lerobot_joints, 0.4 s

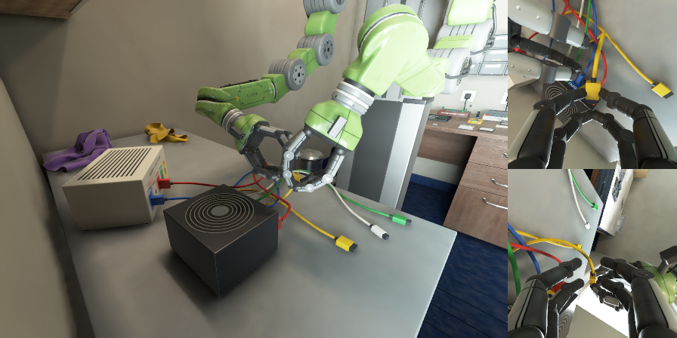R joints -1 12 41 33 102 -113 -73, 551 36 130, -9 90 -42, -29 38 88, 26, tips 18 -22 146, 18 20 147, -18 21 147, -18 -21 147. L joints -2 -12 68 49 50 -101 -24, 598 97 129, 35 -34 -88, -43 77 -47, 14, tips 19 15 146, 18 -15 146, -18 -4 145, -18 5 145. Torso joints 746. Base. Camera 913 319 325, -62 -66 -41, -72 69 -2
{"right_j1.pos": -0.8, "right_j2.pos": 11.6, "right_j3.pos": 41.1, "right_j4.pos": 33.2, "right_j5.pos": 102.2, "right_j6.pos": -113.2, "right_j7.pos": -73.1, "right_grip.pos": 21, "right_thumb_x.pos": 18.1, "right_thumb_y.pos": -22.3, "right_thumb_z.pos": 146.1, "right_index_x.pos": 18.4, "right_index_y.pos": 19.7, "right_index_z.pos": 146.7, "right_middle_x.pos": -18.4, "right_middle_y.pos": 20.7, "right_middle_z.pos": 146.8, "right_ring_x.pos": -18.4, "right_ring_y.pos": -21.3, "right_ring_z.pos": 147.0, "left_j1.pos": -2.2, "left_j2.pos": -11.9, "left_j3.pos": 68.0, "left_j4.pos": 49.5, "left_j5.pos": 50.0, "left_j6.pos": -100.7, "left_j7.pos": -23.9, "left_grip.pos": 11, "left_thumb_x.pos": 18.9, "left_thumb_y.pos": 15.0, "left_thumb_z.pos": 145.6, "left_index_x.pos": 18.4, "left_index_y.pos": -15.3, "left_index_z.pos": 145.9, "left_middle_x.pos": -18.4, "left_middle_y.pos": -4.0, "left_middle_z.pos": 145.1, "left_ring_x.pos": -18.4, "left_ring_y.pos": 5.4, "left_ring_z.pos": 145.0, "t1.pos": 745.6, "forward.pos": 0.0, "left.pos": 0.0, "turn_left.pos": 0.0}

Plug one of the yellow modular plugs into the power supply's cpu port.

{"right_j1.pos": 0.3, "right_j2.pos": 11.6, "right_j3.pos": 41.8, "right_j4.pos": 32.9, "right_j5.pos": 103.2, "right_j6.pos": -115.3, "right_j7.pos": -72.1, "right_grip.pos": 19, "right_thumb_x.pos": 18.1, "right_thumb_y.pos": -20.2, "right_thumb_z.pos": 146.7, "right_index_x.pos": 18.4, "right_index_y.pos": 19.8, "right_index_z.pos": 146.7, "right_middle_x.pos": -18.4, "right_middle_y.pos": 19.7, "right_middle_z.pos": 146.3, "right_ring_x.pos": -18.4, "right_ring_y.pos": -20.1, "right_ring_z.pos": 146.3, "left_j1.pos": -2.2, "left_j2.pos": -11.9, "left_j3.pos": 68.1, "left_j4.pos": 49.5, "left_j5.pos": 50.0, "left_j6.pos": -100.6, "left_j7.pos": -23.8, "left_grip.pos": 0, "left_thumb_x.pos": 18.9, "left_thumb_y.pos": 0.7, "left_thumb_z.pos": 139.6, "left_index_x.pos": 17.4, "left_index_y.pos": 6.8, "left_index_z.pos": 135.9, "left_middle_x.pos": -18.4, "left_middle_y.pos": 15.1, "left_middle_z.pos": 134.0, "left_ring_x.pos": -18.4, "left_ring_y.pos": -13.7, "left_ring_z.pos": 135.0, "t1.pos": 745.6, "forward.pos": 0.1, "left.pos": 0.0, "turn_left.pos": 0.0}
